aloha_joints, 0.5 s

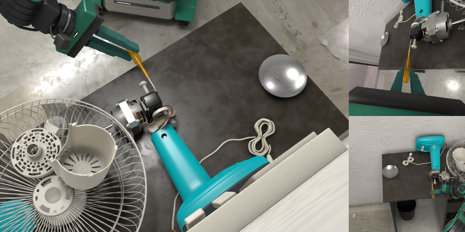R joints 14 56 24 72 -46 51 8, 950 178 57, -12 72 -69, 45 -57 -68, 20. Camera 1404 372 901, -34 -6 -94, -17 98 0
[0.240, 0.981, 0.412, 1.262, -0.801, 0.894, 0.134, 0.15]

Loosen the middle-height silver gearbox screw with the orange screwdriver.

[0.452, 1.480, 0.999, 1.008, -0.816, 1.225, 0.373, 0.00]
